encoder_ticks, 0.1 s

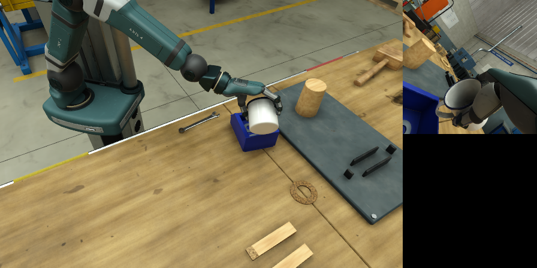R joints -87 21 102 -12 -8, 88 682 168, 12 54 -83, -7 84 53, 75, tips 15 2 125, 21 91 126, 4 93 125. Torso joints 516. Camera 703 665 734, -64 -17 -75, -27 96 1
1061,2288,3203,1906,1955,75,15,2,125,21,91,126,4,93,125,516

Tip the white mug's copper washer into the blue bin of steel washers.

1053,2290,3201,1904,1873,61,16,28,124,21,76,126,4,85,125,516
